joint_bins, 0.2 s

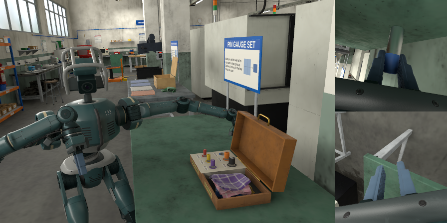R joints 94 48 -67 119 -100 102 -23, 453 -181 205, 43 1 -90, -90 0 -43, 22. L joints 105 83 -130 40 -13 47 -78, 462 758 75, 83 -1 -56, 2 100 1, 21. Torso joints 285. Base. Camera 1327 -395 634, -80 54 -26, 57 82 -5

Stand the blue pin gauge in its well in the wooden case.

128 128 128 128 128 128 128 50 154 152 139 154 75 128 153 0 128 128 128 128
